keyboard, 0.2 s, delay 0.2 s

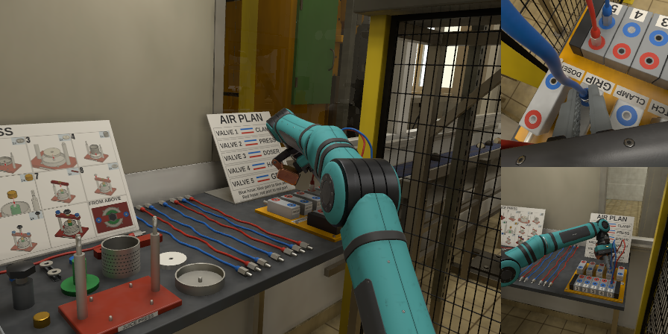R 245 324 1214, 63 77 -11, -17 0 -98, 12. Base. Camera 402, 1 22 97, 100 -4 0

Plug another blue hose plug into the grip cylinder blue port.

> f1 z15
